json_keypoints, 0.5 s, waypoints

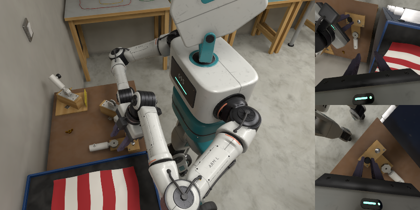R 344 -89 39, 0 0 -100, 88 47 0, 24. L 423 43 206, 41 -17 -90, -14 96 -24, 54. Base. Camera 446 542 944, -24 -63 -74, -94 35 0
{"right": {"points": [344.1, -89.5, 159.2, 324.4, -99.4, 39.2, 363.6, -78.7, 39.2]}, "left": {"points": [373.7, 63.5, 314.1, 417.3, 78.8, 197.4, 427.7, 7.9, 215.3]}, "base": [0.0, 0.0, 0.000]}

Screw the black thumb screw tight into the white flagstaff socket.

{"right": {"points": [358.0, -100.7, 189.0, 348.8, -105.3, 69.0, 366.9, -96.9, 69.0]}, "left": {"points": [371.5, 60.6, 309.6, 416.5, 76.1, 193.4, 426.1, 5.1, 211.1]}}
